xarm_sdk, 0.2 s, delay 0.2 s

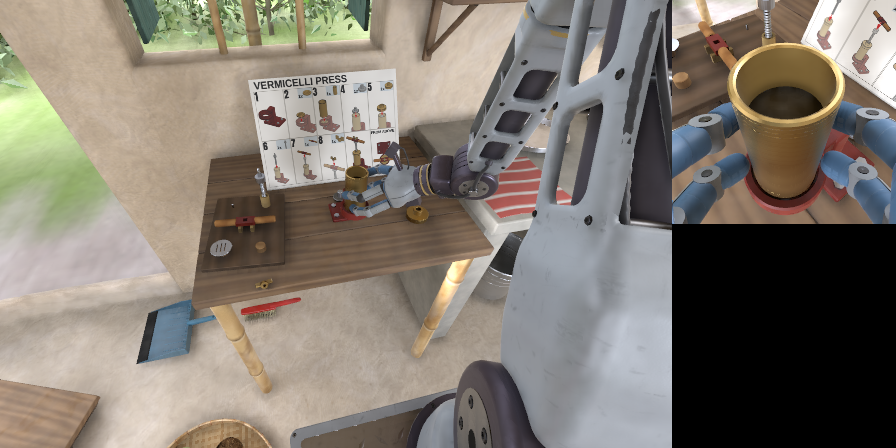R 806 14 134, 54 67 -51, 78 -62 2, 49, tips 19 -32 146, 18 33 146, -18 33 146, -18 -32 146. Camera 309 173 568, 68 -15 -72, -21 -98 0
arm.set_servo_cartesian([806.2, 13.8, 134.0, 177.4, -59.1, 53.9])
arm.set_gripper_position(330)
arm.move_thumb(18.8, -31.8, 146.1)
arm.move_index(18.4, 33.2, 146.5)
arm.move_middle(-18.4, 32.6, 146.3)
arm.move_ring(-18.4, -31.9, 145.9)

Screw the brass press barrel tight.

arm.set_servo_cartesian([806.5, 14.4, 135.2, 177.5, -58.0, 55.6])
arm.set_gripper_position(383)
arm.move_thumb(18.7, -36.4, 146.1)
arm.move_index(18.4, 36.1, 146.6)
arm.move_middle(-18.4, 35.7, 146.3)
arm.move_ring(-18.4, -35.8, 145.9)
